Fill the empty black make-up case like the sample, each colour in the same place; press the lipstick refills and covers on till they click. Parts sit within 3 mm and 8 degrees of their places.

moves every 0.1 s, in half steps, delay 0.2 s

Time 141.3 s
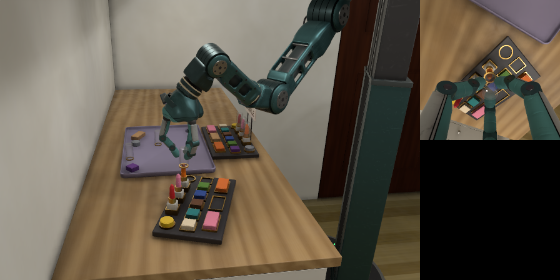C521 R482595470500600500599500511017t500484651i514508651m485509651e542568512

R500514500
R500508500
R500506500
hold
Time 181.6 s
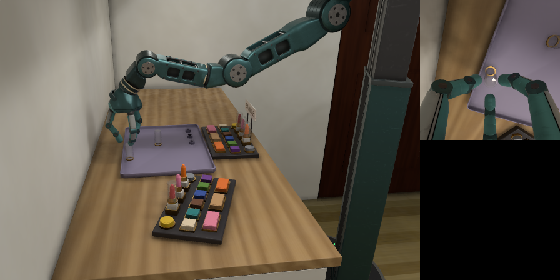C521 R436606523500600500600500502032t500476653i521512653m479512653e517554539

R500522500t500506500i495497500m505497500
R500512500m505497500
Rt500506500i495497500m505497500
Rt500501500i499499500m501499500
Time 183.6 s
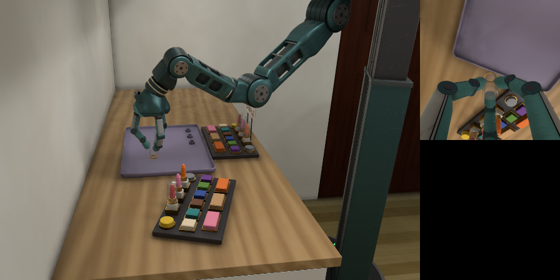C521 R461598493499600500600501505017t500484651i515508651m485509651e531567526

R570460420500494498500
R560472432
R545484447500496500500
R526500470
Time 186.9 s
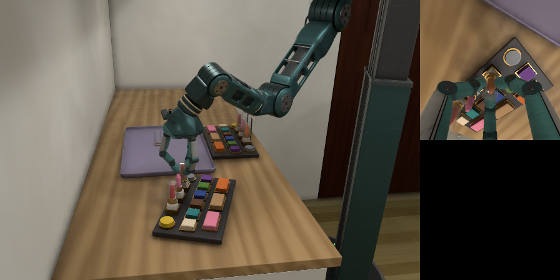C521 R482604470498600498599503511016t500485651i515508650m485509651e544571514

R500498500i501500500m499500500
R500500500t500499500
Rt500499500i501500500m499500500
Rt500498500i501501500m499501500
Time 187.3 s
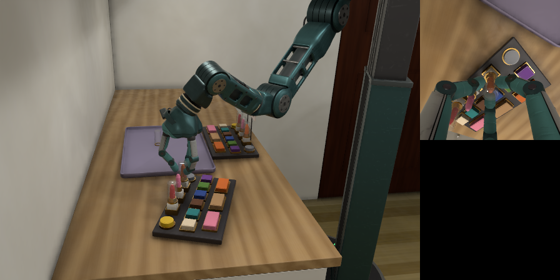C521 R482603470500600500599500511020t500483651i516509651m483510651e544571514

Rt500494500i505503500m496502500
Rt500493501i505503501m495503501
Rt500495501m496502501
R502496500
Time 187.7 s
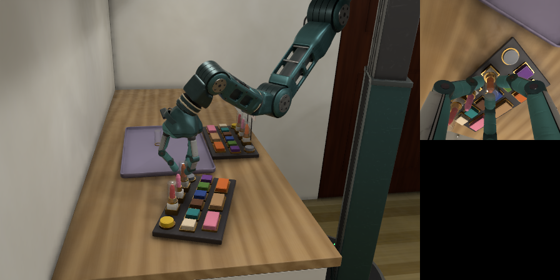C521 R482603470500600500599500511026t500479651i518511651m482511651e544571514

R500480500
R500462500t500501500i499499500m501500500
R497440504500502500500t500504499i496497499m505497498
R495426515500506500500t500501500i499500500m501500500
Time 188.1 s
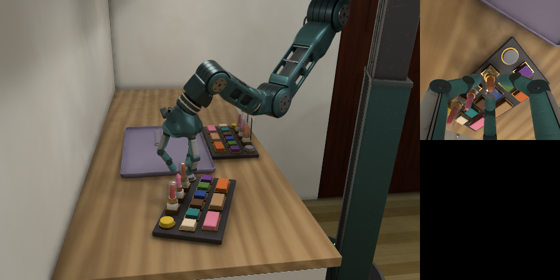C521 R482602470500600500599500511034t500475652i522513652m478513652e543570514

R482436554500522500500t500504499i495497498m506497498
R470464594500538498500t500499501i501501501m498501501
R462492617500548498500
R459512620500552498500
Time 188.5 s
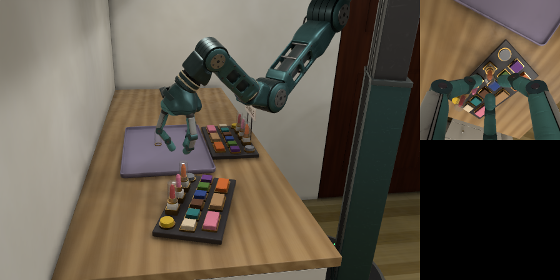C521 R479588477499600500600501500026t500478652i518511651m482510651e538566515

R461522621502554500500t500499500
R461524621502554500500
R461524619502552500500
R459524620500552500500
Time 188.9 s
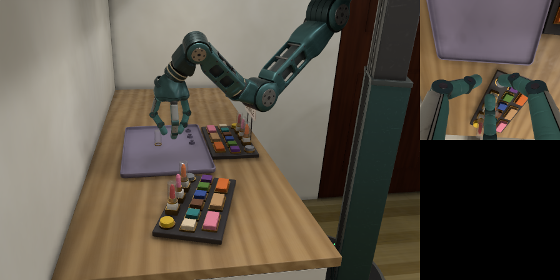C521 R472589500500600500594500467031t500476653i521512652m479512652e535569523

R459524620500554500500
R461526619502554500500
R462524615502550500500
R463524607502546500500
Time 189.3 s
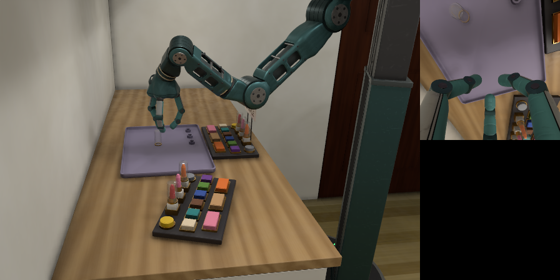C521 R463595526500600499574499433032t500476652i521512652m479512652e530570535

R471524588500538500500
R479526565500528500500
R489524537502516500500
R495518513
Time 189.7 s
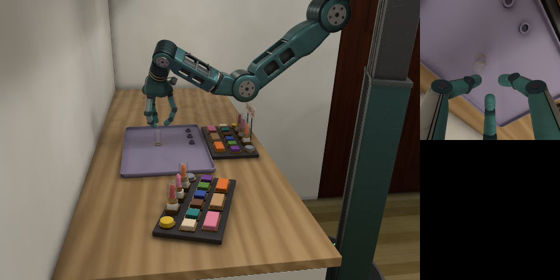C521 R456600548500600499547499412032t500476652i521512652m479512652e524567545

R498510502
R500504500
hold
hold
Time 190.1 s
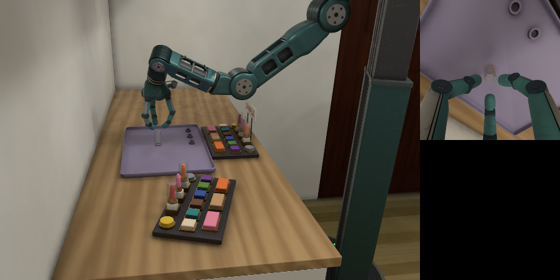C521 R454604553500600500541500409032t500476652i521512652m479512652e523567547

R500518500500502500500
R500534500
R500538500
R500532500t500503500i498499500m502499500
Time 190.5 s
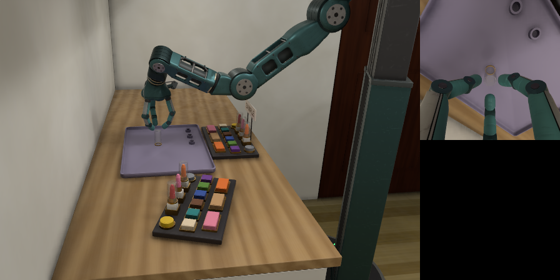C521 R454605553500600500541500409032t500476652i521512652m479512652e524567547

R500522500t500505500i496498500m504498500
R500512500t500505500i496498500
Rt500505500i496497500m504498500
Rt500505500i496497500m504498500
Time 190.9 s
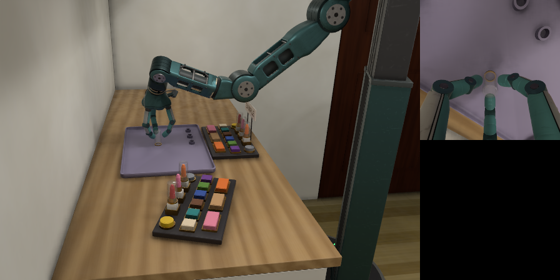C521 R454612553500600500540500408026t500480652i518511653m481511652e525569547

Rt500501500i499500500m504498500
Rt500506497i492495496m508495496
Rt500518490i477487485m522487485
Rt500527483i467481474m532482475
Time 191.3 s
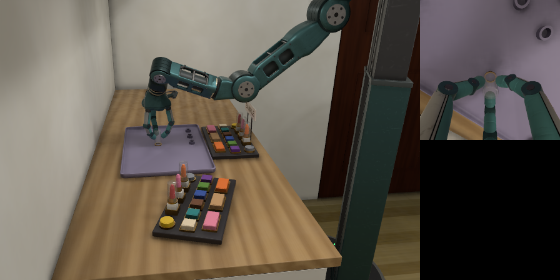C521 R454613553500600500540500408021t500482653i517510653m484509653e525569547

R500498500t500522488i473484481m526485482
R500484500
R501468494500498500500t500520489
R508458471500490500500
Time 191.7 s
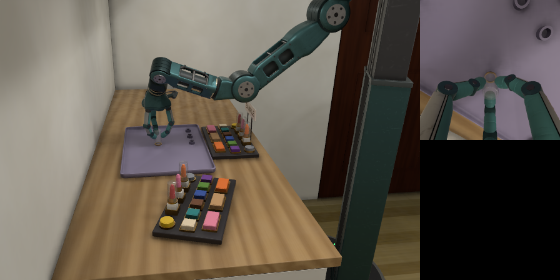C521 R454613553500600500540500409017t500484652i515509652m485509652e525569547

R515458442500482500500
R523462413500476500500
R528466395500470500500
R529470388500466500500
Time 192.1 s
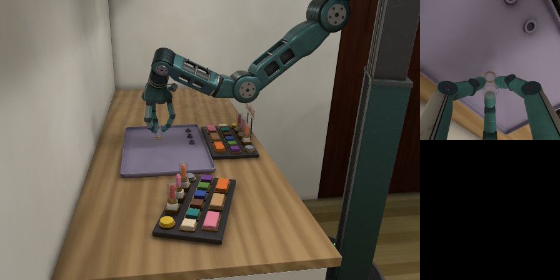C521 R457604545500600500548500412017t500484652i515509652m485509652e525568544

R529472388500466500500
R529472388498468500500
R531472388498468498500
R529472388500466498500
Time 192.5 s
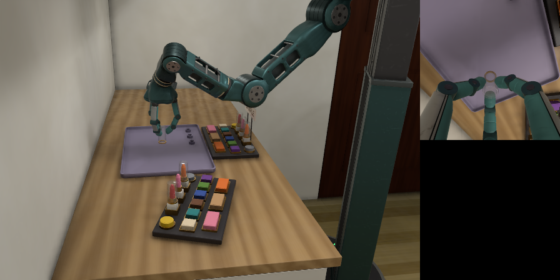C521 R463597518500600500570501429017t500484652i515509652m485509652e530568530

R529472388500466500500
R529472388498468500500
R529474388498468500500
R529472388498468500500
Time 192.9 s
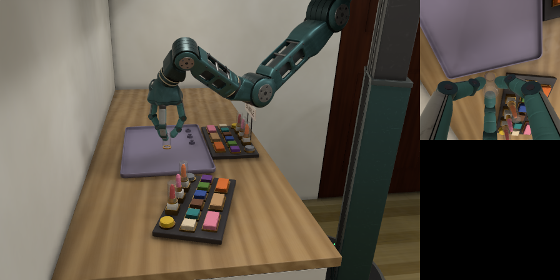C521 R470591494500600501585500448017t500484652i515509652m485509652e533563518

R529474389500470500500
R529478389500470500500
R528486397498472500500
R524502417498478502500t500522487i472483480m527485480
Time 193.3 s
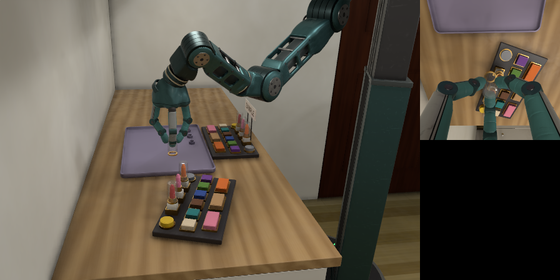C521 R476586470500600501595500469017t500484652i515509652m485509652e536555506

R515518442498486502500t500525485i469482477m530483477
R508522469498492500500t500526484i468481475m532482475
R502518490i468481475
R500510500i468481475
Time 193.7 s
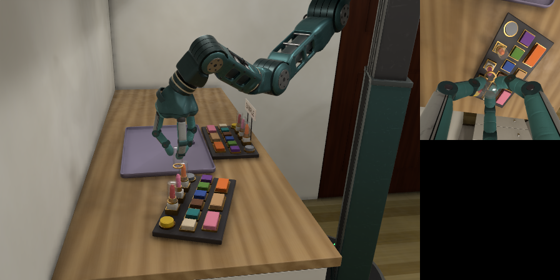C521 R480587457500600500598500480017t500484652i515509652m485508651e538551500

R500504502
hold
hold
R500528500
R500552500
